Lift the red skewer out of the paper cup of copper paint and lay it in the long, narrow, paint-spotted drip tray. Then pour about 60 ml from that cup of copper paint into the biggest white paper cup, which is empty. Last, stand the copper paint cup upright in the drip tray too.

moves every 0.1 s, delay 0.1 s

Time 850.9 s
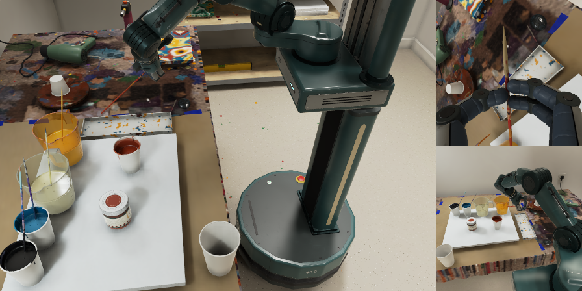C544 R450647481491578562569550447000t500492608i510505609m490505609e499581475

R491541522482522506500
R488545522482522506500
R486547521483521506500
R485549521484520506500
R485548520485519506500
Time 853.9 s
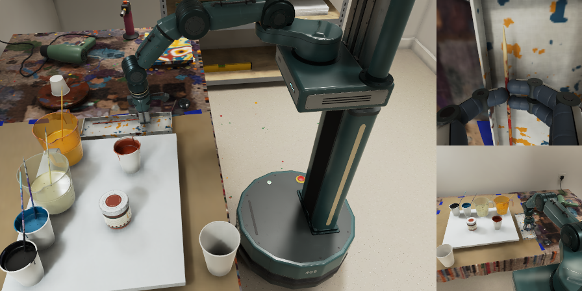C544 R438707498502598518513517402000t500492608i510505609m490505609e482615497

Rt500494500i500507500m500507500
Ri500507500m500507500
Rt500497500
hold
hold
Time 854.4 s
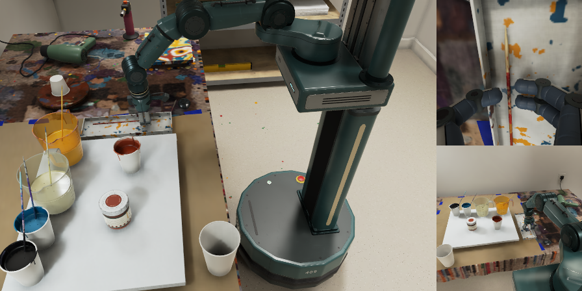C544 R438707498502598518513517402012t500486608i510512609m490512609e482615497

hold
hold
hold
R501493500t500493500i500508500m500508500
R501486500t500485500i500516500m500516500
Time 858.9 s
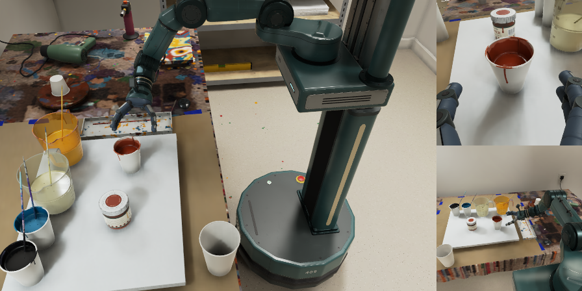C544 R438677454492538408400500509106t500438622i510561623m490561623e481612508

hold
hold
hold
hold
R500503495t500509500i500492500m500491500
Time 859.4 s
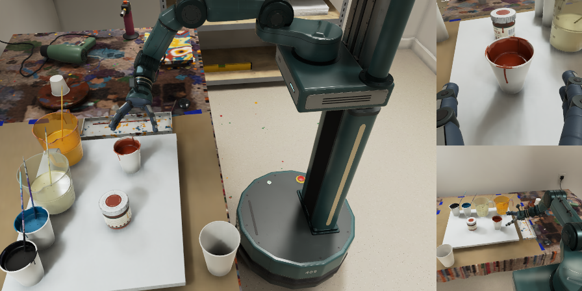C544 R438677454492538408400500509106t500436622i510563623m490563623e481612508

R500507489t500512500i500488500m500488500
R499512482t500511500i500489500m500489500
R499516476t500509499i500490499m500490499
R499518474t500507500i500496500m500496500
R499517475i500496500m500496500
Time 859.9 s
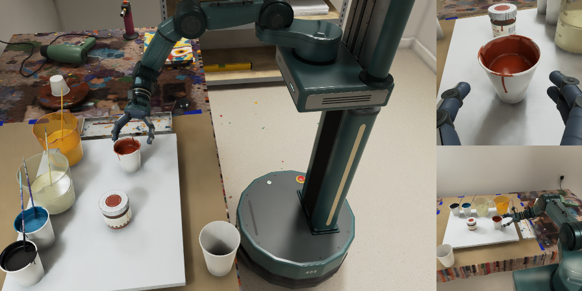C544 R438683445492538408400500509082t500451622i510548623m490547623e480618502

R499514480t500497500
R500509486t500499500i500495500m500495500
R500504493t500501500i500501500m500499500
Rt500504500i500497500m500497500
Rt500502500i500501500m500501500
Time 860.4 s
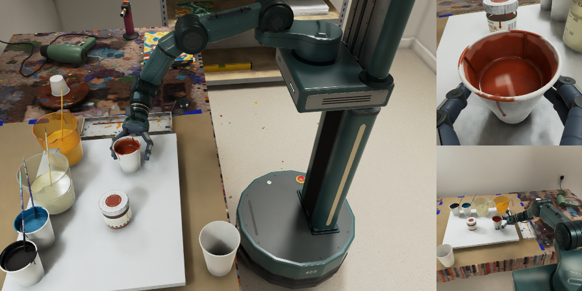C544 R437689437492538408400500509078t500452623i510545623m490544623e481626495

Rt500502500i500497500m500498500
Rt500503500i500497500m500496500
Rt500504500i500496500m500495500
Rt500504500i500496500m500495500
Rt500503500i500495500m500495500
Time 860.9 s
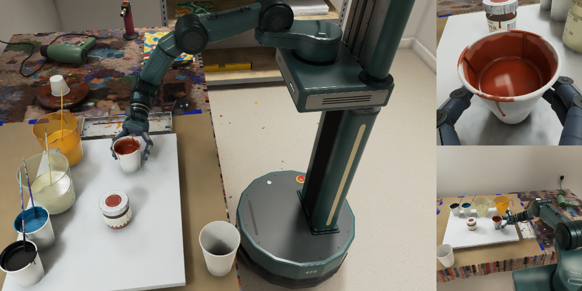C544 R437689437492538408400500509068t500457623i510541623m490539623e481626495

Rt500503500m500495500
Ri500495500m500495500
Rt500503500i500501500m500495500
Rt500503500m500495500
Rt500503500m500499500
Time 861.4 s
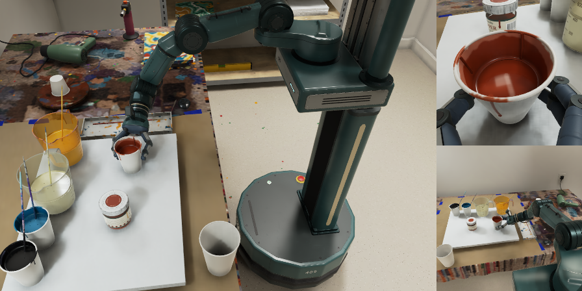C544 R437689437492538408400500509061t500461623i510538623m490534623e481626495

Rt500500499i500498500m500499500
Rt500504500i500495500m500496500
Rt500505500i500494500
Rt500506500i500495500m500494500
Rt500506499i500496499m500494499
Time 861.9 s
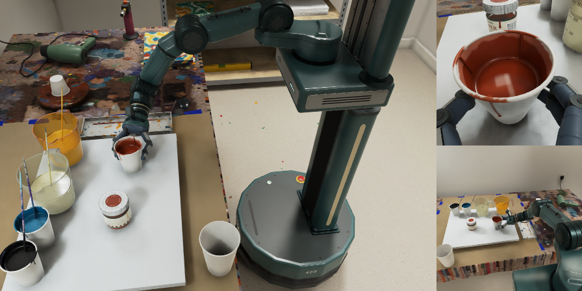C544 R437689437492538408400500509058t500462622i510535623m490533623e481626495

hold
Rt500506499
Rt500506500i500497500
hold
hold
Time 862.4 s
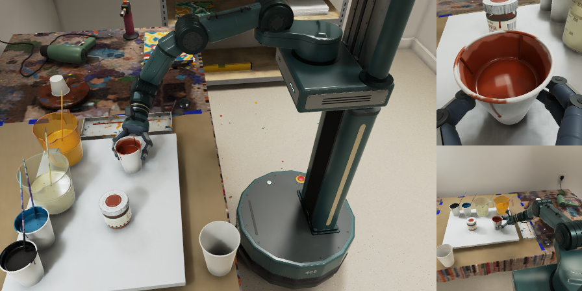C544 R437689437492538408400500509056t500463622i510534623m490532623e481626495

hold
hold
R501499502
hold
Rt500507500i500495500m500494500
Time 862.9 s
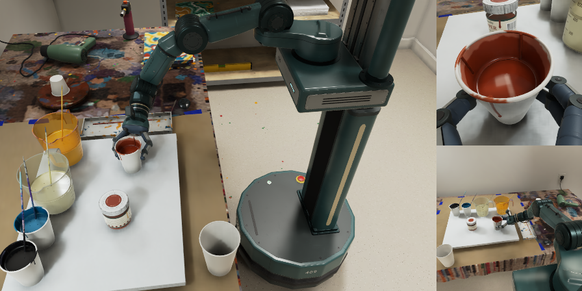C544 R437689437492538408400500509055t500463622i510534623m490532623e481626496

hold
R501496500
R501492500
R502484500e500487502
R503475500e501480504
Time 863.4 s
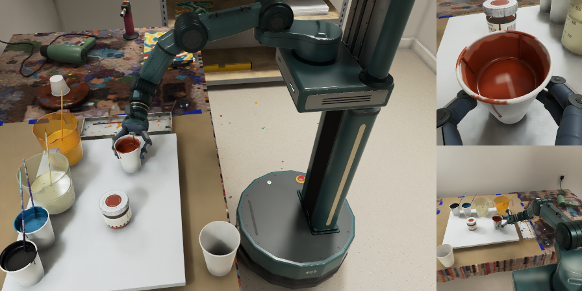C544 R437686436492538408400500509054t500464622i510533623m490531623e481622496

R508469495500498500500e501472500
R516467485500494500500
R525472474500490500500
R533480466499488500500
R538486461499486500500
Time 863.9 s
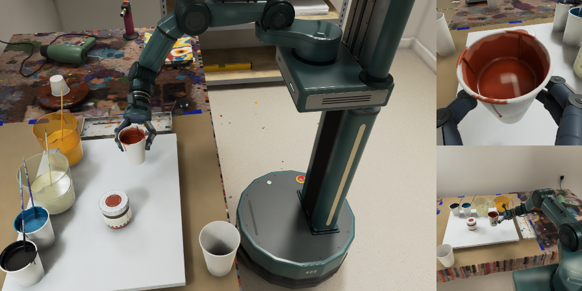C544 R444673428501538407400500499054t500464622i510533623m490531623e482610493

R539490459500485500500
R539492460500485500500
R540493460500485500500
R539495461500486500500
R536496463499487500500
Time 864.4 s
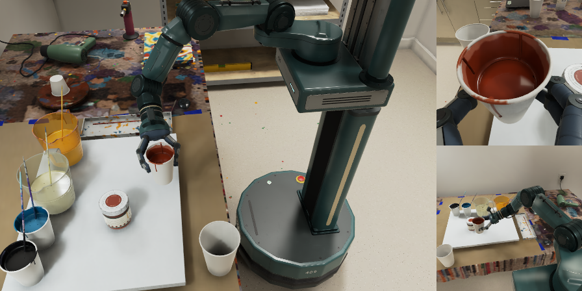C544 R468668404528538412405500470053t500464622i510533623m490531623e487605474

R533497466499488500500
R531498468500488500500
R530500470500489500500
R528500472500490500500
R524499476504492502500
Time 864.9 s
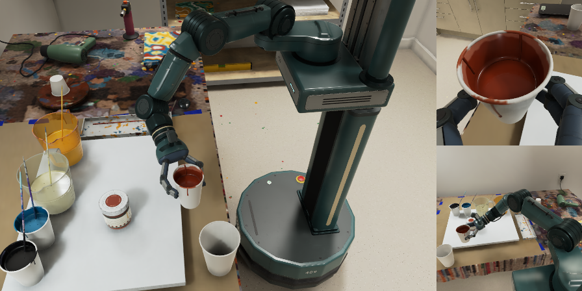C544 R483668388544538419412500452053t500464622i510533623m490531623e491608463

R517496481509496506500
R512493486513498509500
R509493490515499510500
R507495493516500510500
R505498494516501510500
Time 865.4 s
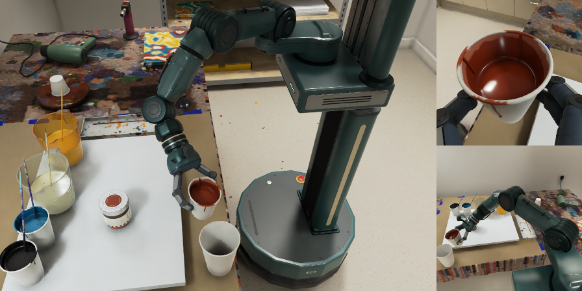C544 R491667379542562434415500447053t500464622i510533623m490531623e499599452

R503499496514501509500
R503499498510500506500
R502499500506500504500
hold
hold
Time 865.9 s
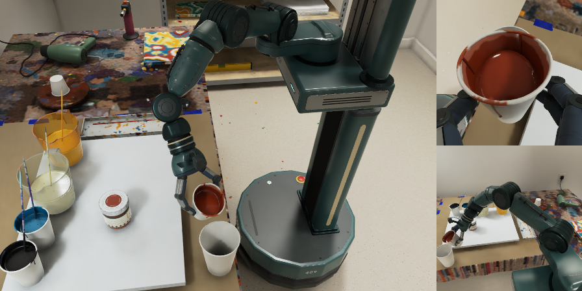C544 R491668378534576445415500447053t500464622i510533623m490531623e503594447

hold
hold
hold
hold
hold
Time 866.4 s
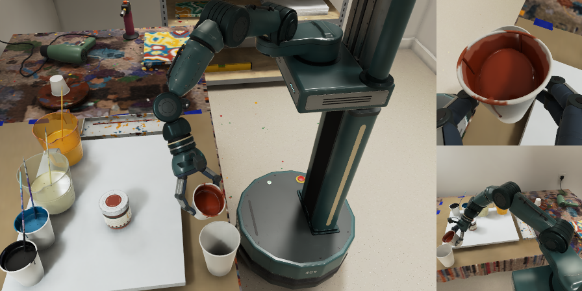C544 R491668378534576444415500447053t500464622i510533623m490531623e503594447

hold
hold
hold
R501499501504500503500
R501499500508500505500
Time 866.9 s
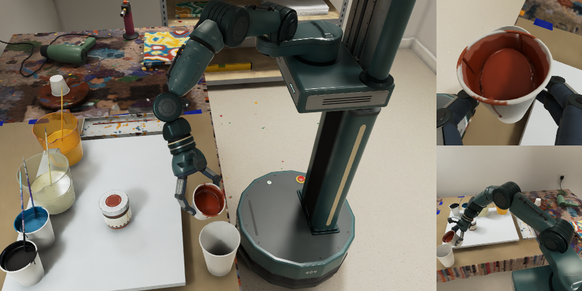C544 R491668378533577446415500447053t500464622i510533623m490531623e504594447

R502500500512500507500
R502502501514500508500
R502501501514500509500
R501500501514500509500
R501499501515500509500
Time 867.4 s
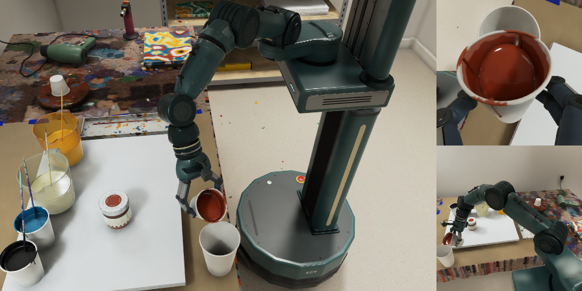C544 R491669378523591464415500447053t500464622i510533623m490531623e508591441

R502498500515500510500
R503497499515500510500
R503496499514500509500
R502496499512500508500
R502497500510500507500
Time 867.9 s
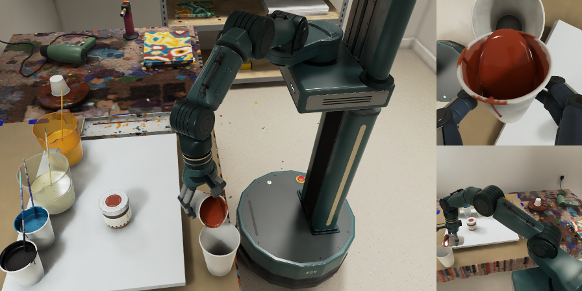C544 R492668377507599490415500447053t500464622i510533623m490531623e515592431

R502498501506500504500
hold
hold
hold
hold
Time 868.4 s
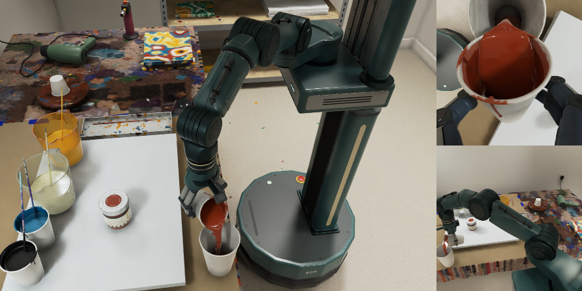C544 R492668377502600497415500447053t500464622i510533623m490531623e518594427

hold
R503499501
hold
hold
hold
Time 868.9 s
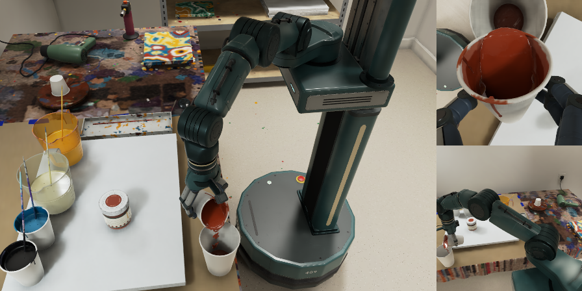C544 R492668377502600497415500447053t500464622i510533623m490531623e518594427

hold
hold
hold
hold
hold
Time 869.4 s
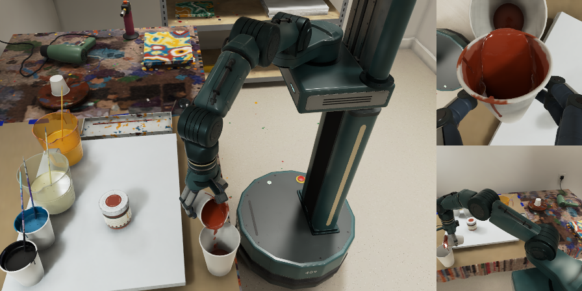C544 R492668377502600497415500447053t500464622i510533623m490531623e518594427

hold
hold
hold
hold
hold
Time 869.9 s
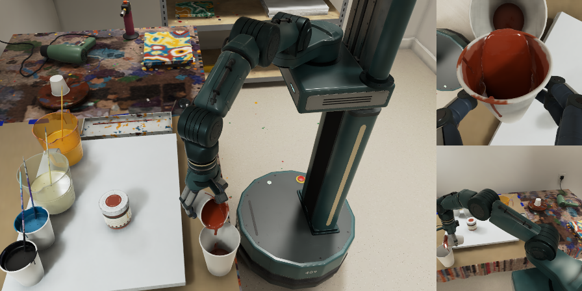C544 R492668377502600497415500447053t500464622i510533623m490531623e518594427

hold
hold
R501499502499500500500
R500500503496500498500
R500500504492500495500
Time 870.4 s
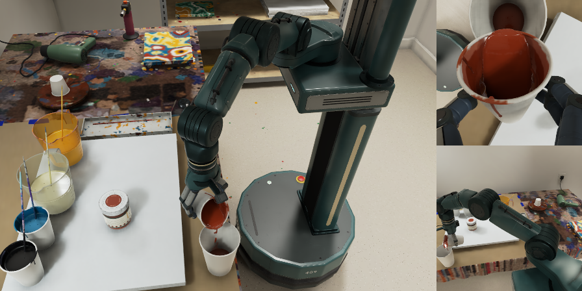C544 R492668377503600495415500447053t500464622i510533623m490531623e518594428

R499501504487500491500
R499501504483500489500
R499500504481500489500
R500499504480500489500
R501496503481500488500
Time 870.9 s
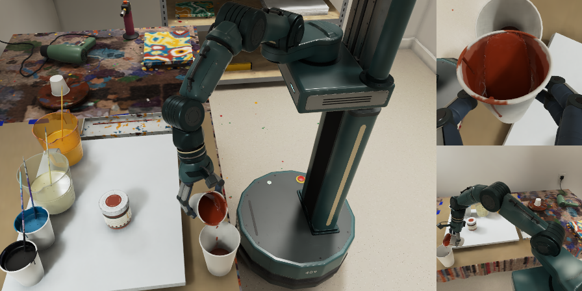C544 R492669378519593470415500447053t500464622i510533623m490531623e511591437

R501493502481500488500
R501491501481500488500
R501490500481500488500
R502492500481500488500
R503494499481500488500
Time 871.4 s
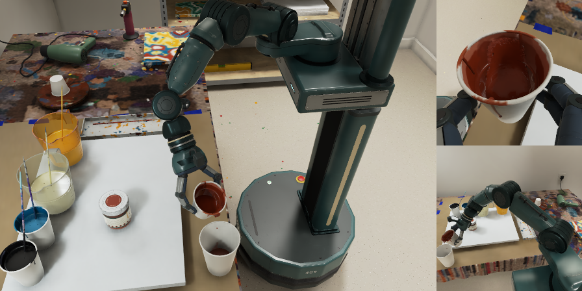C544 R492665377537571441415500447053t500464622i510533623m490531623e503593447

R502498499481500488500
R502501499481500489500
R502502499484500491500
R502502500488500494500
R501501501494500497500
